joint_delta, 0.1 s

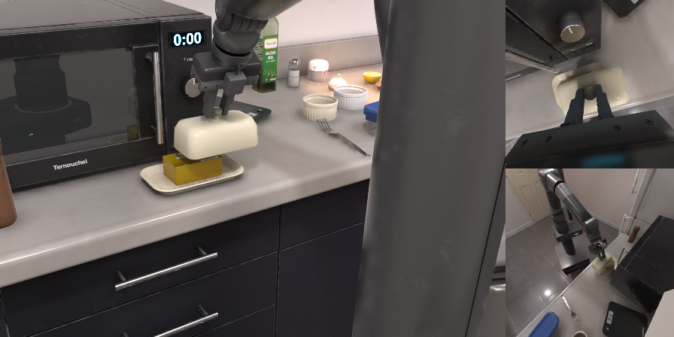R joints -1 23 12 90 -3 39 -5, 723 138 143, 45 14 -88, 31 -95 0, 22. Camera -252 258 471, 89 -17 -42, -18 -98 2

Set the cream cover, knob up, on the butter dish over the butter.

R466492494511485496539493
